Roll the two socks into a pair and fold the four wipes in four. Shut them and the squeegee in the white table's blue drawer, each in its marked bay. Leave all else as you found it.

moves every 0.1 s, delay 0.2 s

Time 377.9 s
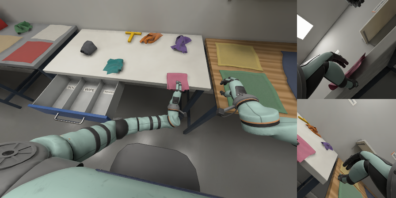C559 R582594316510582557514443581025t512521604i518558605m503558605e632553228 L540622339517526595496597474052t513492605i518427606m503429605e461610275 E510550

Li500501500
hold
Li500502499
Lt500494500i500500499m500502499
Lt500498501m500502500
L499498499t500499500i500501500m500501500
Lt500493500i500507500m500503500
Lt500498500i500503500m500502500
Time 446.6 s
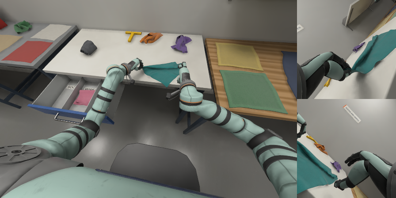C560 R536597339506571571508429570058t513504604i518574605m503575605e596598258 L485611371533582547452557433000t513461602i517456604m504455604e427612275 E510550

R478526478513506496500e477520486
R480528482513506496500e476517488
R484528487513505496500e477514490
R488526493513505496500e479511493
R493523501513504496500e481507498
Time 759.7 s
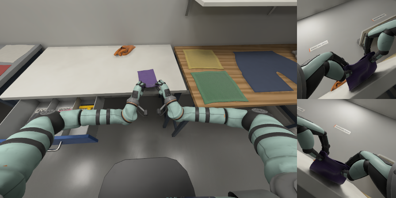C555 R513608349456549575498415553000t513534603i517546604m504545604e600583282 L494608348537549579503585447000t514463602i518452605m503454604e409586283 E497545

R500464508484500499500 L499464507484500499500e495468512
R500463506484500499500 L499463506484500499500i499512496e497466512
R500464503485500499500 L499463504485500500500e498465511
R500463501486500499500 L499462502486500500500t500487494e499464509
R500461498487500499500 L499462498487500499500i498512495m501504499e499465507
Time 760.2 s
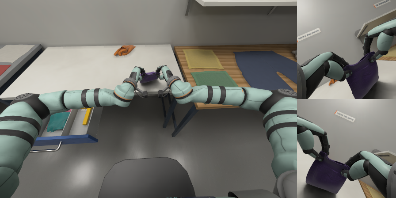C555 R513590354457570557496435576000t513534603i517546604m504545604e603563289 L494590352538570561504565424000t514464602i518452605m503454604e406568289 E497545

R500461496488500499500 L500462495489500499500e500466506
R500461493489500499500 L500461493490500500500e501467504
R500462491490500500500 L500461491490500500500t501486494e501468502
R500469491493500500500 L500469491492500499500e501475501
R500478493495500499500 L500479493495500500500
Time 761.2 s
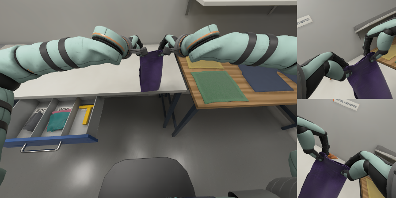C555 R513560350458585532495462593000t513535603i517546604m504545604e604532290 L494560348539585536504537407000t514464603i518453605m504455604e405541293 E497545

hold
hold
hold
R500504492 L500504491
R501510484 L500510484
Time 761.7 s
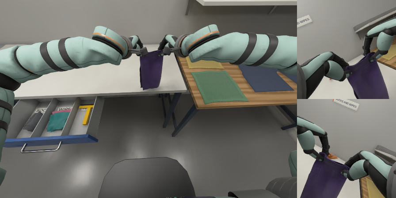C555 R513560350458585532495462593000t513535603i517546604m504545604e604532290 L494560348539585536504537407000t514464603i518453605m504455604e405541293 E497545

R502514480 L500514480
R501517480 L501516479
R501516484 L501516484
R500514489 L500514489
R500511495 L499511496
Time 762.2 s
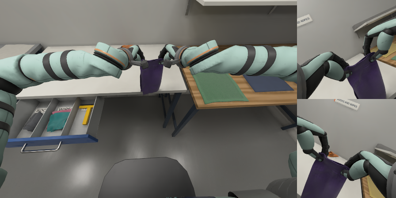C555 R513566342458585533495462592000t513535603i517546604m504545604e606536289 L494566341539585536504538407000t514464603i518453605m504455604e404545292 E497545

R500508502 L499508502
R499505512e496502503 L499505511
R499502520 L498503520
R499502525 L498502525
R498504527 L498503527e505501503
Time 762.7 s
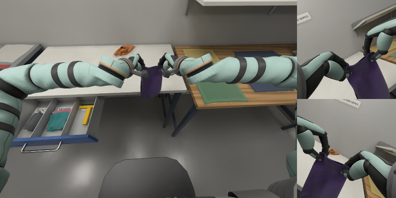C555 R513573342458585532495462593000t513535603i517546604m504545604e606539290 L494573341539585536504537407000t514464603i518453605m504455604e404549292 E497545

R499504525 L498504525e505501503
R499506521 L498506521e506504503
R499509518 L498509518
R499512517 L498512517
R499513517 L499513517
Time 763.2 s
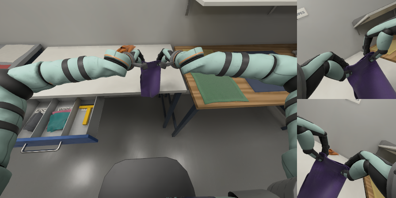C555 R513576356458585532495463593000t513535603i517546604m504545604e602542292 L494576354539585535504537407000t514464603i518453605m504455604e406550293 E497545

R499514517 L498514518
R499514517 L498514518
R500513517 L498513517
R499513516e489507506 L499513517
R499513516 L499513517
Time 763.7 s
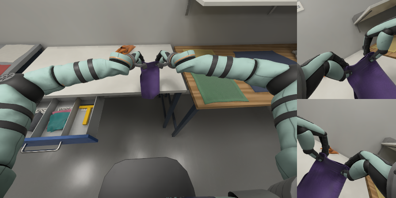C555 R512585366458585532495463593000t513535603i517546604m504545604e597548295 L493584365539585536504537407000t514464603i518453605m504455604e409555294 E497545

R499512517 L498512517
R499511518 L498511518e511503504
R499510519 L498510519e513502504
R499509518 L498509518e514503504
R500506514 L499506514e512503504
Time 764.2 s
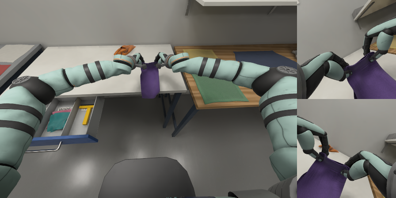C555 R512593376458585532495463593000t513535603i517546604m504545604e592552298 L493592375539585535504537407000t514464603i518453605m504455604e414558296 E497545

R500503509 L499503509e509502503
R500500504 L499501504
hold
hold
hold
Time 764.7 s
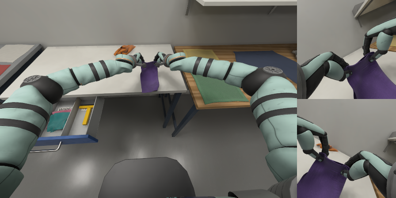C555 R512597384458585532495463593000t513535603i517546604m504545604e587554300 L493596382539585536504537407000t514464603i518453605m504455604e419559297 E497545

L499498499
R500499498
R501499494501500500500 L500499494502500500500
R501499488503500500500 L501499488503500500500
R501499483505500500500 L501499483505500501500
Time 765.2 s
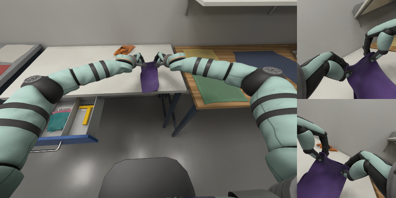C555 R512597383458585532495462592000t513535603i517546604m504545604e587554300 L493596382539585536504538407000t514464603i518453605m504455604e419560297 E497545

R501500480507500501500 L501499480507500501500
R502503479509500501500 L501503479509500500500
R501505479511500501500e510524489 L501506479511500500500e492523490
R501508480512500501500 L500508479512500500500e494524489
R501510480512500501500 L500510480512500500500e495526488
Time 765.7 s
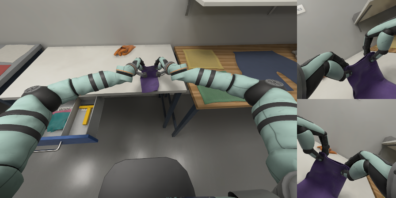C555 R512598374458580543496451587000t513535603i517546604m504545604e593562296 L493598373539579547504549413000t514464603i518453605m504455604e414567293 E497545

R501512480513500501500 L501512481513500501500e498527487
R501512482513500500500 L501512482513500501500
R501512483513500500500 L500512482513500500500
R501513482513500501500 L500513482513500500500
R501513482513500501500 L500513483513500501500m500504498
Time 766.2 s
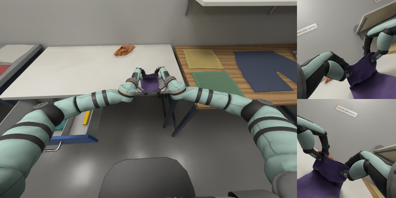C555 R513604365457567561496432573000t513534603i517546604m504545604e597578288 L494604363538567564503569427000t514464603i518452605m504455604e411581286 E497545

R500514483513500501500 L500514483513500501500
R501514484513500501500 L501514483513500501500e504517488
R501514483512499501500 L500514483512500501500
R501513483511499501500e497515488 L500513483511500500500
R501512483510500500500e497512490 L501512483510500500500
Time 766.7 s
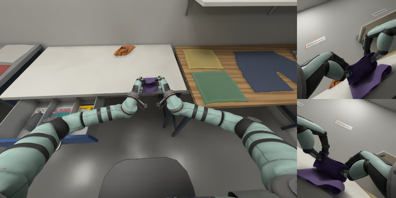C555 R513611356456550575497416554000t513534603i517546604m504545604e597593277 L494611355537549579502584446000t514464603i518452605m504455604e412593278 E497545

R501509487507500500500 L500509487507500500500
R500505490504500500500 L500506490504500500500
R500502494502500500500
hold
hold
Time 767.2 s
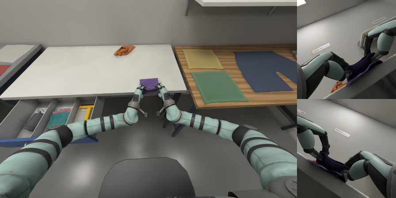C555 R514617350456539581497410542000t513534603i517546604m504545604e596599272 L494616348537538585502591458000t514464603i517452605m504455604e413600273 E497545

R500499498 L499499497
R500499495501500500500 L498500494501500500500
R500499494 L498500493
R501499494501500500500 L498499494502500500500
R501499496 L498499496
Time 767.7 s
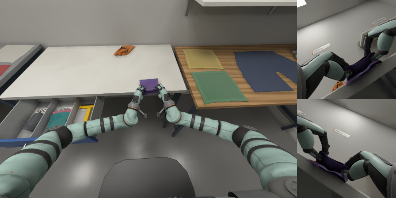C555 R513617348456538581497409541000t513534603i517546604m504545604e596599271 L494617347537538585502591458000t514464603i517452605m504455604e413600272 E497545

hold
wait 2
Rt502513495i500490497m500497499 Lt501488495i499511495m500503498
Rt501512495i500491497 Lt500494498i500507497m500501499
Rt501511495i500492497m500498499 Lt499504501i500500499m500497501
Rt500505498i500497499m500501500 L499498499t499507502i500498500m500496501
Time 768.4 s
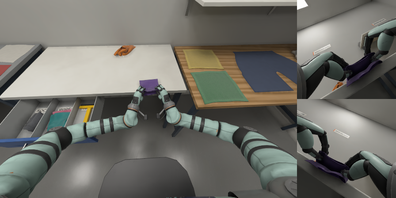C555 R513617347456538581497409541000t513534603i517546605m503545604e596600270 L494617346537537585502592460000t514464603i517452605m504455604e413601271 E497545

R501497499t500495501i501504501m500505501 L499497499t498510502i500496500m500493501
R500497499t500493501i501506501m500506501 Lt499508501
Rt500492501i501506501m500505501 Lt500504500m500497500
Rt500495501
Ri500501500
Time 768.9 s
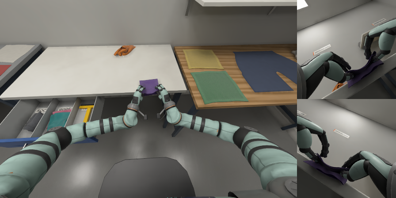C555 R514617347456538581497409541008t513530604i518550605m503550605e597600270 L494617346537537585502592460013t513473605i518449605m504448605e412601271 E497545

hold
Rt500498500i500502500m500502500 Lt500502500i500498500m500498500
hold
Rt500498500m500502500 Li500498500
R500498499
Rt500498500i500502500m500502500 L500498499t500502500i500498500m500499500
Rt500498500
Lm500499500
hold
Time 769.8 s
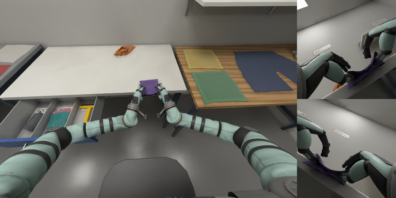C555 R514617347456538581497409541018t513524604i518555606m503555605e597600270 L494617346537537585502592460018t513476604i518445605m504445605e412601271 E497545

Rt500498500
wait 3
R505498499 L494498499
R511498499500501500500 L489498499500499501500
R517498499 L484498498
R521498500501501499500 L482498497500499501500e486494497
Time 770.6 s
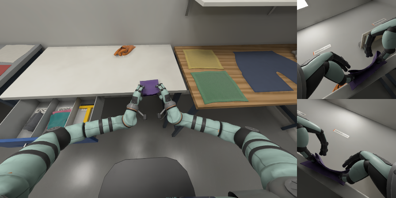C555 R515616347456538581498409541020t513523604i518556606m503556605e597599270 L492616346537537585502591460020t513477604i518444605m504445605e411601271 E497545

R519498500501502499500t499500500 L482498497e487494498
R516497499500502500500t500499500i500501500m500501500 L485497498500498500500t500501500i500499500m500498500e490496497
R511496499498501499500 L489497498
R506496500497501499500t500498500i500502500m500503500 L492497497499498501500t500503500i500497500m500497500
R504496500495502499500t500498500i500502500 L495497496498498501500t500503500i500497500m500497500
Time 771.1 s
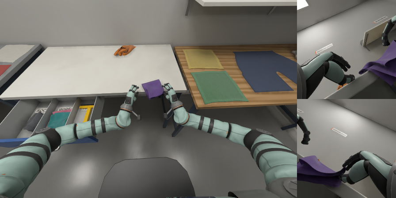C555 R525616347458538582498409541022t513522604i518556606m503556605e604597267 L483616345534538586502591459021t513477604i518444605m504444605e405598269 E497545

R503494500494503498500t500498500i500502500 L496496496498498501500t500503500
R503493500494502498500t500497500i500503500m500502500 L496496496498498501500t500504500i500496500m500496500
R502492501494502498500 L496496495498498501500t500503500i500498500m500498500
R501490501493502499500t500496500i500504500m500504500e504491507 L497495494498498501500t500505500i500495500m500496500
R501489501493502499500t500498500i500502500m500502500e504489507 L498494494498498501500t500503500i500498500m500498500
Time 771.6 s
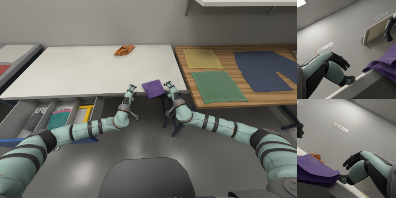C555 R528614348462548579497414550028t513519604i518560606m503559605e607594266 L480615343530541586502590456030t513482604i518439605m504439605e402598267 E497545

R501489501494502498500t500496500i500504500m500504500 L498494493498498501500t500505500i500495500m500495500
R500488501494502498500t500498500i500502500m500502500 L498494492498498501500t500502500i500498500m500498500
R500487502493502498500t500495500i500504500m500504500 L499495492498498501500t500506500i500495500m500495500
R500487502493502498500t500498500i500501500m500502500 L499494492498498501500t500502500i500498500m500498500
R500489501495501499500t500496500i500503500m500503500 L500494494498498500500t500505500i500495500m500495500
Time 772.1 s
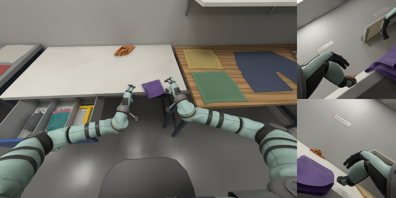C555 R528609349467559574497421561036t512515604i518564606m503564605e609589269 L479613340526546585502588452039t512487604i518435605m504434605e400598266 E497545

R500493500497501499500 L500495496499499500500i500497500m500497500
R500495500 L500497497
hold
hold
hold
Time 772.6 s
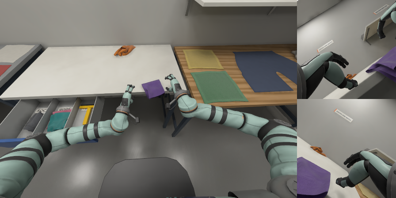C555 R528606350470564570496426567044t512511604i518567606m503567605e609585272 L479611338524548584502587450049t512492604i518430605m503430605e399599264 E497545

R503496500499501500500 L505499494500497501500t501502500i500498500m500498500
R508494502497501499500 L510499489500493503500
R512491504496502498500 L516500484501490504500t500504500i500496500m500496500
R513489505496503497500 L521501482501489504500t500502500i500498500m500498500e533523495
R512489506495502497500 L523503483501488505500t500505500i500495500m500495500e538523495
R511489507495502497500 L523503486501487505500t500502500i500498500m500498500e542521493
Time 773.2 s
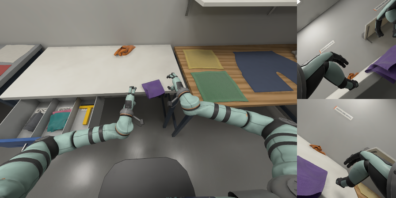C555 R532604351472568568497428570044t512511604i518567606m503567605e611582272 L483612334514548586504587451054t513494604i518428605m503428605e406605262 E497545

R509487507495503497500 L523504490501487505500t500505500i500495500m500495500e544518493
R507487507495503496500 L525504494501488505500t500504500e545513495
R505487508495503496500 L527505497502490503500e544509497
R504487509495503496500 L529506499504493502500e543504499
R503487509495502497500 L532509501505494501500e544500499
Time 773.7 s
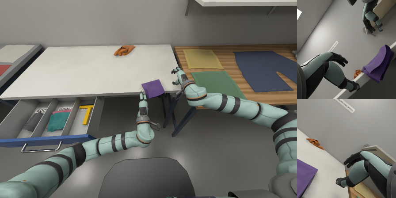C555 R537599355479575562496436576044t512511604i518567606m503567605e613573275 L495614328489547588507589454065t513500605i518422605m503422605e429615259 E497545

R502486509495502497500 L533510502505494501500e547497499
R501485509495502496500 L530510501505495501500e544493501
R500485510495503496500 L523511502505495501500e538490503
R499484510496503495500 L513512506504496501500e528489506
R498484509496503494500 L504511510504498501500e518489509
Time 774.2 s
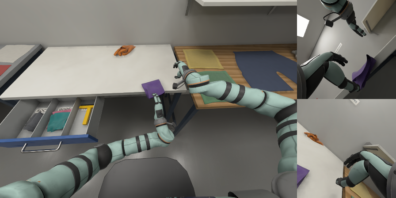C555 R540592360487582555496444583044t512511604i518567606m503567605e612566281 L512620328476538589510593464068t513501604i518421605m503421605e454615258 E497545

R497486507497503495500 L498508512503499501500e511490511
R497489505498502496500 L497505512e507491511
L498502508500500500500e503494507
hold
hold
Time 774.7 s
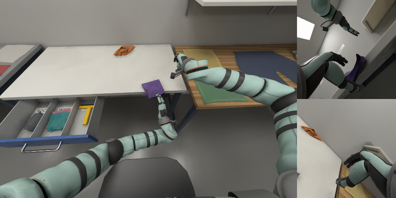C555 R540586365497587550496450587044t512511604i518567606m503567605e607560287 L515625334471531591509595471068t513501604i518421605m503421605e464609262 E497545

hold
R499498499 L497499503
L496499507e501495507
L496498511e501491511
L495498513e502490513
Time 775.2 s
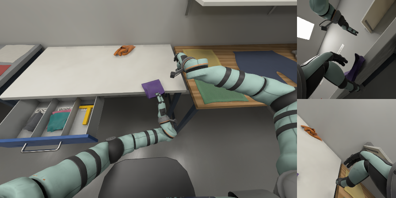C555 R540586365498587550495450587044t512511604i518567606m503567605e607560287 L515625335471531591509595470068t513501604i518421605m503421605e464609263 E497545

L495498514e502490513
L495498515e503489512
L494498515e504489511
L494498514
L496498511
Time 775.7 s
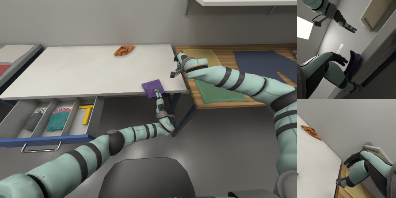C555 R540586365498587550495450587044t512511604i518567606m503567605e607560287 L513625343471531591509595471068t513501604i518421605m503421605e465604269 E497545

L497497507
hold
L498498500
hold
hold
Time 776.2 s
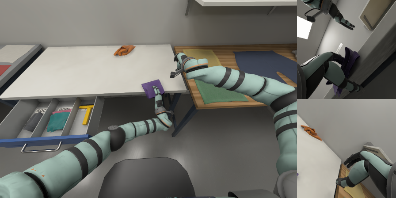C555 R540586365498587550495450587044t512511604i518567606m503567605e607560287 L511625349471531591509595470068t513501604i518421605m503421605e466601272 E497545

Lt500499500
L500497498t500494501i500503501m500502500
L499497497t500498500i500502500
L499496497t500497500m500501500
L499496497t500492500i499505500m500503500
L499496497t500497500i500503500m500505500
L499496497t500497500i500504500m500505500
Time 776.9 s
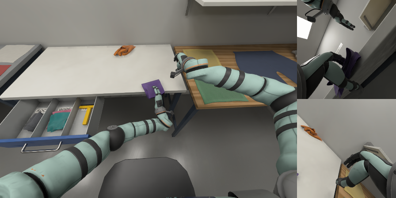C555 R540586365498587550495450587044t512511604i518567606m503567605e607560287 L511625348471531590509595470062t513497605i518423606m503422605e465601272 E497545

L499496497t500499500i500501500m500501500
L499496498t500492500i500505500m500502500
L499497498t500501500i500499500m500501500
Lt500495500i500504500m500504500
Lt500502500i500501500m500502500
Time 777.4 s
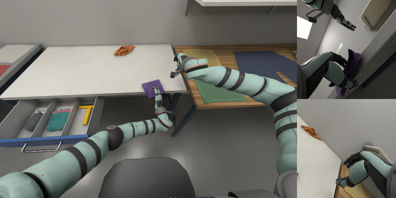C555 R540586365498587550495450587044t512511604i518567606m503567605e607560287 L511624347471531591509595470049t513490605i518429606m503427605e464602272 E497545

L499498499i500501500
hold
hold
hold
hold
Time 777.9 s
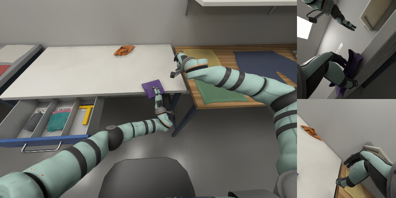C555 R540586365498587550495450587044t512511604i518567606m503567605e607560287 L511624347471531591509595470049t513491605i518430606m503429605e464602272 E497545

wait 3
Lt500502500
L499497498t500497500i500502500m500502500
L499497497t500500499
L499497497t500497500i500504500m500505500
L500496497t500496500i500505500m500505500
L500496497t500495500i500505500m500505500
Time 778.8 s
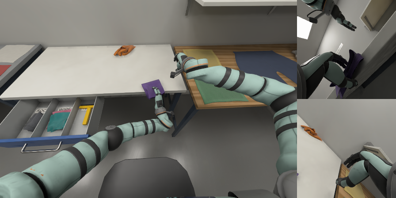C555 R540586365498587550495450587044t512511604i518567606m503567605e607560287 L511623347471531590509595470047t513491605i518431606m504431605e463602272 E497545

L499496497t500496500i500505500m500504500e500497503
L499497497t500496500e500497504
Lt500496499i500504499
Lt500499500i500500499
L499497499t500499500i500499500
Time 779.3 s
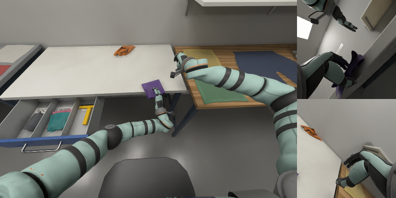C555 R540586365498587550495450587044t512511604i518567606m503567605e607560287 L511622346471531591509595470035t513485605i518438606m504438605e462601273 E497545

Lt500498500i500500501m500502500
Lt500496500i500503500
L499498498t500499500i500501500m500501500
hold
hold
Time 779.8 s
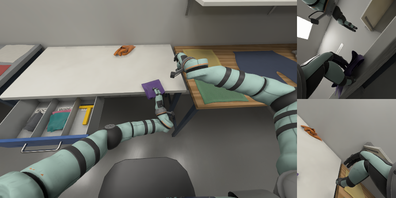C555 R540586365498587550495450587044t512511604i518567606m503567605e607560287 L511622346471531591509595470029t513482604i518440605m504439605e462601273 E497545

hold
Lt500498500i500502500m500501500
Lt500493499i500505499m500503499
L500497498t500496500i500503500m500504500
Lt500495499i500504499m500502499
L499497497t500500501i500501500m500501500
L499497497t500499500
L499497498t500495499i500503500m500502500
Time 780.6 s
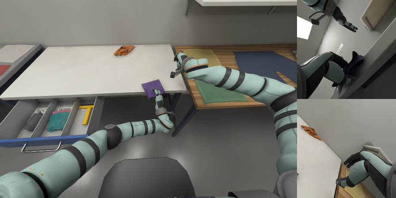C555 R540586365498587550495450587044t512511604i518567606m503567605e607560287 L512622345471531590509595470022t513477604i518443605m504443605e462601273 E497545

L499497498t500496500i500503500m500504500
L499497497i500503500
Lt500498501i500503501m500504501
L500497497t500497500i500503500m500504500
Lt500496500i500505500m500505500
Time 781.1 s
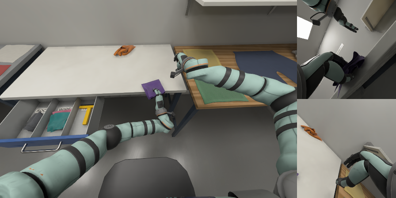C555 R540586365498587550495450587044t512511604i518567606m503567605e607560287 L512621344471531590509595470015t513474604i518447605m504446605e461602273 E497545

L499497498t500495500i500506500m500505500
Lm500505500
L499498498t500495500i500506500m500505500
Lt499495500i500506500m500505500
Lt500494500i500507499m500505500
